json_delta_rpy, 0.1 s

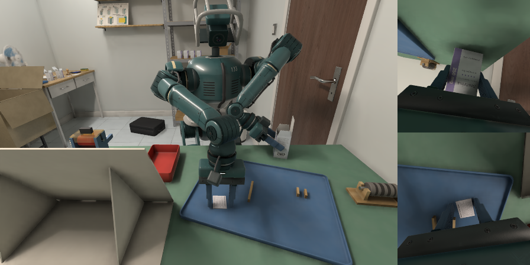R 646 -188 19, 5 -2 -100, -29 -96 1, 46. L 455 115 49, 44 72 -54, -86 52 0, 59. Base. Camera 1024 -330 424, -87 21 -44, 24 97 -3

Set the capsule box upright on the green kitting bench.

{"left": {"grip": 0.51}}
